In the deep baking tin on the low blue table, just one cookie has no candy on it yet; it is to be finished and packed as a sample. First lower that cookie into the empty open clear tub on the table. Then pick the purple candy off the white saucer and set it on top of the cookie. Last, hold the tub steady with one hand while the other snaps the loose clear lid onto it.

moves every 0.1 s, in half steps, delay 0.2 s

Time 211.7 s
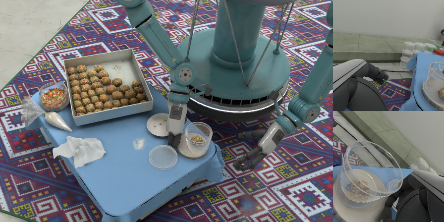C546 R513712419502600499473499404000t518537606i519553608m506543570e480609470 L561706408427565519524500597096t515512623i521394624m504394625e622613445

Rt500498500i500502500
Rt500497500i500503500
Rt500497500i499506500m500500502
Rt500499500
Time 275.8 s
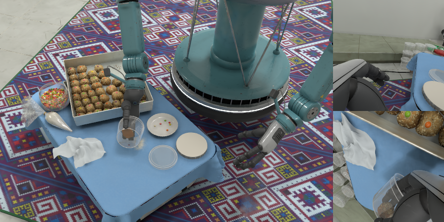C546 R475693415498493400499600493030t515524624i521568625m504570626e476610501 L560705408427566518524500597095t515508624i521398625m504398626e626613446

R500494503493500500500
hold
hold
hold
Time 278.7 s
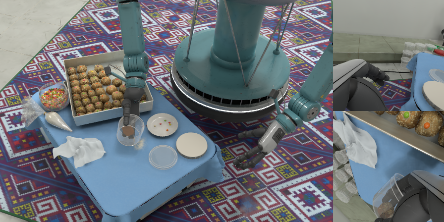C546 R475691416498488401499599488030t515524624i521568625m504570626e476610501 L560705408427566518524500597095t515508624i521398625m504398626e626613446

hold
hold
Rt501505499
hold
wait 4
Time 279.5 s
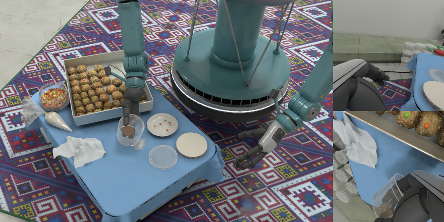C546 R475691416498488401499599488030t515524624i521568625m504570626e476610501 L560705408427566518524500597095t515508624i521398625m504398626e626613446

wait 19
L500500500500504500500
L500500500500508500500
L500500497500514500500
L498500497500520500500
L498500497500524500500
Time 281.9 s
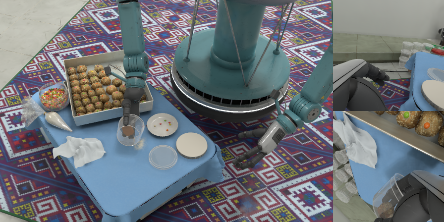C546 R475691416498488401499599488030t515524624i521568625m504570626e476610501 L560705408428566522529500596095t515508624i521398625m504398626e625612443

L498500497500528500500
L499500496500528500500
L500500497500524500500
L499500498500516500500
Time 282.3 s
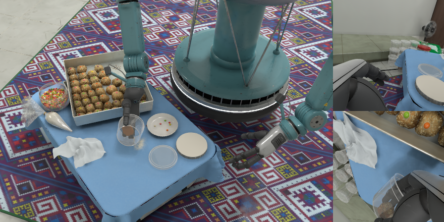C546 R475691416498488401499599488030t515524624i521568625m504570626e476610501 L560705408434566535547500588095t515508624i521398625m504398626e620611435

Rt500505499 L499500498500510500500e455496486
Le470498492
L500498500500502500500
hold
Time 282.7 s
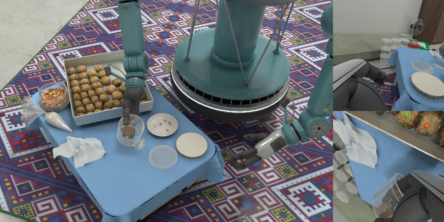C546 R475691416498488401499599488030t515524624i521568625m504570626e476610501 L561705408437566541554500584095t515508624i521398625m504398626e612610432

L500500500
Le493500500
hold
hold
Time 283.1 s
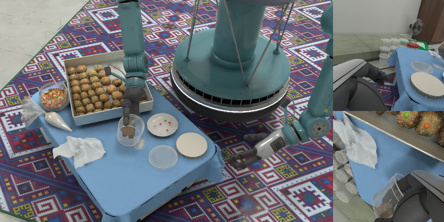C546 R475691416498488401499599488030t515524624i521568625m504570626e475610501 L561705408437566541555500584095t515508624i521398625m504398626e612610432

hold
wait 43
R499500498503500500500
R499500496506498501500
R501500494510496500500
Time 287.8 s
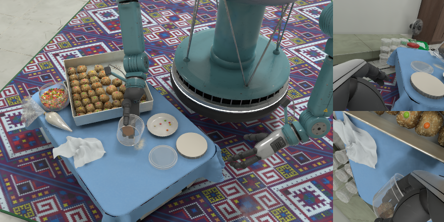C546 R475691416498489401499599489030t515524624i521568625m504570626e475610501 L560705408437566541554500584095t515508624i521398625m504398626e611610432

R501500492513496501500
R502500489518496501500
R502500486523494501500
R505500484526492501500
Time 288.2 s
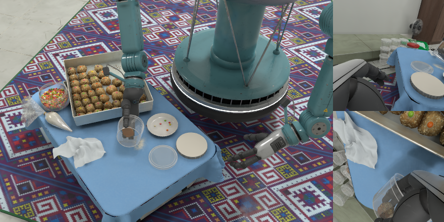C546 R475692414501499400499600499030t515524624i521568625m504570626e475610504 L560705408437566541554500584095t515508624i521398625m504398626e611610432

R506500481528490502500
R507498482531490502500e576516499
R507500485534490502500
R510502490537488503500
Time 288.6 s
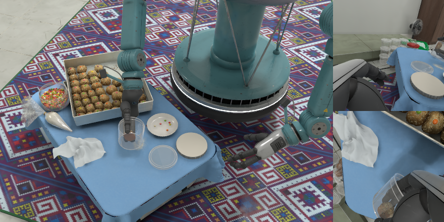C546 R477692410507519402497598519030t515524624i521568625m504570626e486612505 L560705408437566541554500584095t515508624i521398625m504398626e611610432

R512500489535486504500
R517498493528480504500
R521500495522472506500
R523500498519468506500
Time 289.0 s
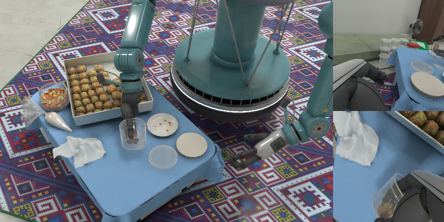C546 R480693409517542411491591541030t515524624i521568625m504570626e491613501 L560705408437566541554500584095t515508624i521398625m504398626e611610432

R524500499519468506500
R526498501518468507500
R526498501516468508500
R524498499516470508500
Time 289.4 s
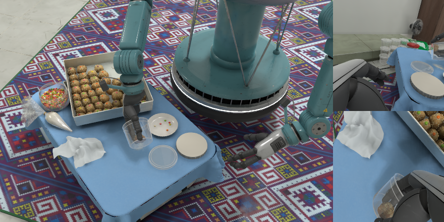C546 R485694409534555423476584549030t515524624i521568625m504570626e488613497 L560705408437566541554500584095t515508624i521398625m504398626e611610432

R523498501514472509500
R522498499514474509500e482498479
R520498500511476509500e479496478
R516500501510478507500
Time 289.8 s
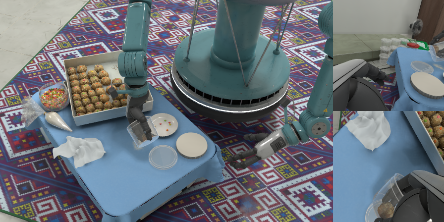C546 R491694410544565438460576551030t515524624i521568625m504570626e485613492 L560705408437566541554500584095t515508624i521398625m504398626e612610432

R516500501509480506500
R513498498509484506500
R510500500506486505500e491498484
R507500500505490504500e489498491
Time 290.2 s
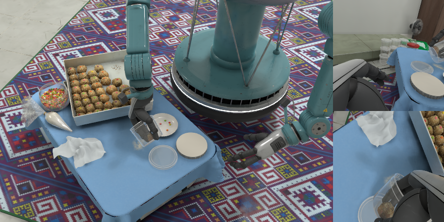C546 R494694410549571450449570550030t515524624i521568625m504570626e484613488 L560705408437566541554500584095t515508624i521398625m504398626e611610432

R504500502503494500500
hold
hold
hold
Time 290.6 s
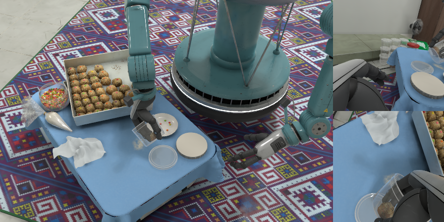C546 R495694410550573454445568549030t515524624i521568625m504570626e482613487 L561705408437566541554500584095t515508624i521398625m504398626e612610432

hold
R500500500
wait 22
R506500501
R511498505
R520498510
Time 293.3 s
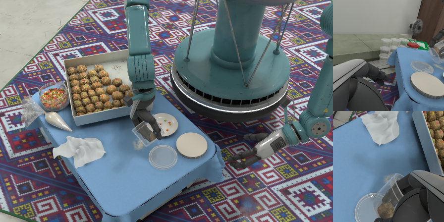C546 R496694410550573454446568549030t515524624i521568625m504570626e482613487 L560705408437566541554500584095t515508624i521398625m504398626e612610432

R528498514
R537496517
R543494518
R545496521
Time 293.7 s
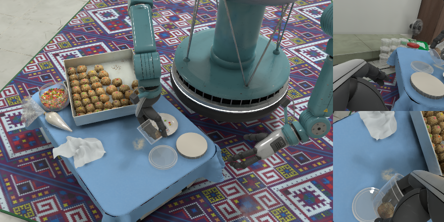C546 R501693413550573454445568549030t515524624i521568625m504570626e485613490 L560705408437566541554500584095t515508624i521398625m504398626e612610432

R545496521
R545496521
R544494520
R539496519
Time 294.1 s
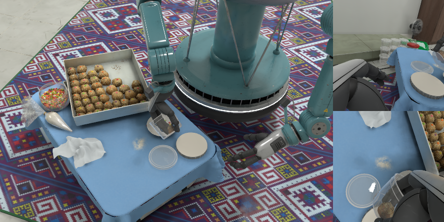C546 R511692417550573454446568549030t515524624i521568625m504570626e490614494 L560705408437566541554500584095t515508624i521398625m504398626e612610432

R532496514
R523498511e506500505
R515498507e501500502
R507500502
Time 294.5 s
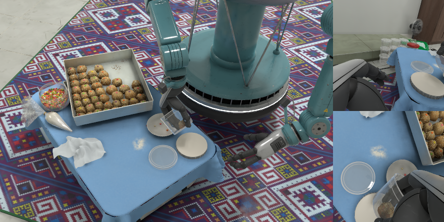C546 R518691421550573454446568549030t515524624i521568625m504570626e493614497 L561705408437566541554500584095t515508624i521398625m504398626e612610432

hold
hold
hold
hold
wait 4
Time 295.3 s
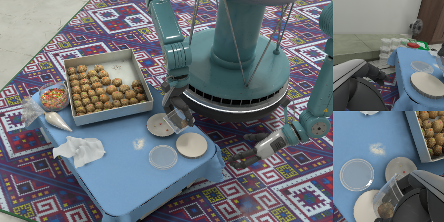C546 R518691421550573454446568549030t515524624i521568625m504570626e493614497 L560705408437566541554500584095t515508624i521398625m504398626e611610432

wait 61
R500500500501498502500 L500500500500496500500e518502504
L500502500500492500500e536504508
R502500499500496503500 L501500502500488500500e547506517
R503500498501494504500 L502500503500482500500
R503500498502492506500 L502500503500476500500
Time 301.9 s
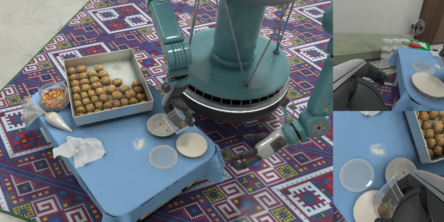C546 R518691421550574455444568548030t515524624i521568625m504570626e493614496 L560705408435566539551500586095t515508624i521398625m504398626e617611434

R503500498502490506500 L501500504500472500500
R503500498500488507500 L500500503500472500500
R505500496501486509500 L502500503500476500500
R505502496501484509500 L501500502500484500500
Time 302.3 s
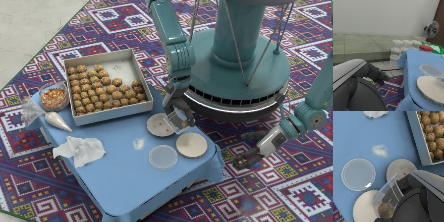C546 R519691421550576459439565545030t515524624i521568625m504570626e493614495 L560705408430566527535500594095t515508624i521398625m504398626e624612442

R505502496503482510500 L501500502500490500500
R508502497503480510500 L500500500
R509502496504480512500
R508502494502478513500
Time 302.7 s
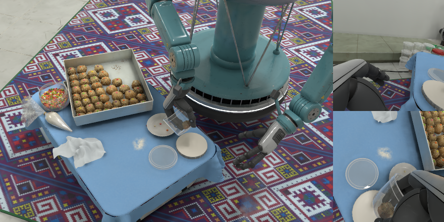C546 R520692420549580466429559538030t515524624i521568625m504570626e494614492 L561705408427566519525500597095t515508624i521398625m504398626e625613446

R506502495503478515500
R508504497503476515500
R509502496503474515500
R509504496503474515500e501498474
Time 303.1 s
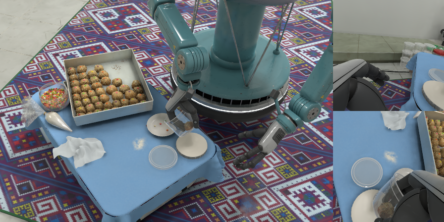C546 R522693420545586475418551527030t515524624i521568625m504570626e495614487 L561705408427566519525500597095t515508624i521398625m504398626e625613446

R511504495503472518500e503498473
R509506496503472518500
R512504496503472518500
R511504495503470518500t501505499
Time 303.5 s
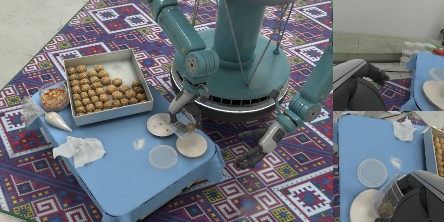C546 R524694419538591486409540510030t515524624i521568625m504570626e496614482 L560705408427566519525500597095t515508624i521398625m504398626e625613446

R512506496504468519500
R510508497504468519500
R512508499504468519500t500505499
R512506499504468519500
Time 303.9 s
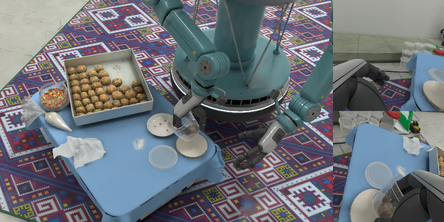C546 R525695419528596496404527490030t516524624i521568625m504570626e499613478 L561705408427566519525500597095t515508624i521398625m504398626e625613446

R512506499503468518500
R511506502499466513500
R508506501494466509500
R505504504492464506500e478502507
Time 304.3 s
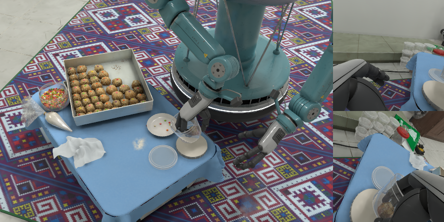C546 R527697419515599503406515468030t516524624i521568625m504570626e502613475 L561705408427566519525500597095t515508624i521398625m504398626e625613446

R505504504492464506500
R505504504492464506500
R507504502491464504500
R504504505491464504500
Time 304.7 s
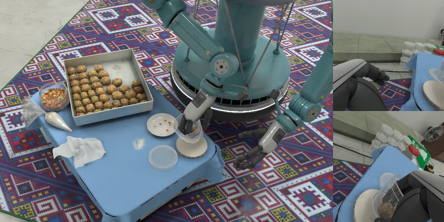C546 R528698419509600501418508444030t516524624i521568625m504570626e497613477 L561705408427566519525500597095t515508624i521398625m504398626e625613446

R504504505492464503500
R502504503492466503500t499505499
R501504502492466506500
R502504503492466506500e473498497
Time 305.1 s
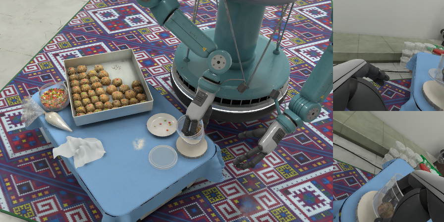C546 R529699420506600497435501424030t516524624i521568625m504570626e492613479 L561705408427566519525500597095t515508624i521398625m504398626e625613446

R502506503492466503500
R501506502492468503500t500505499
R500504503492470503500
R500506503494470505500
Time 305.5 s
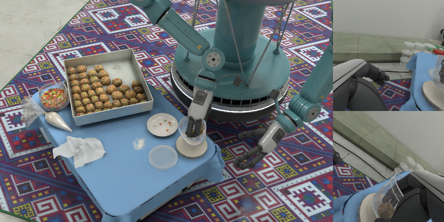C546 R530700420504600492456494410030t515524624i521568625m504570626e487613479 L560705408427566519525500597095t515508624i521398625m504398626e625613446

R500508503494472505500
R500506500492474503500
R498506501492474503500
R498506501495474504500
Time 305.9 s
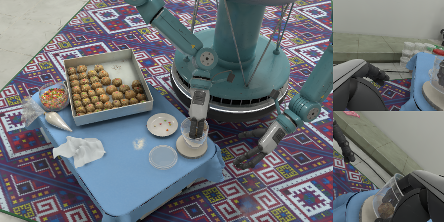C546 R530701421502599487476488404030t515524624i521568625m504570626e483612479 L561705408427566519525500597095t515508624i521398625m504398626e625613446

R500506500495476504500e486494488
R500506500495478504500
R500506500494480502500
R498504501496482501500
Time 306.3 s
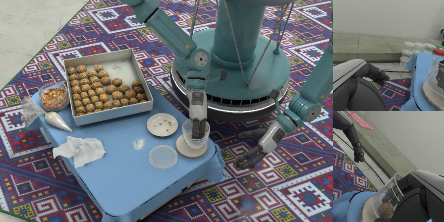C546 R530702421502599484495484401030t515524624i521568625m504570626e480611477 L561705408427566519525500597095t515508624i521398625m504398626e625613446

R498504501497484502500
R500504500497486502500
R500504500497488502500
R499502498498490501500
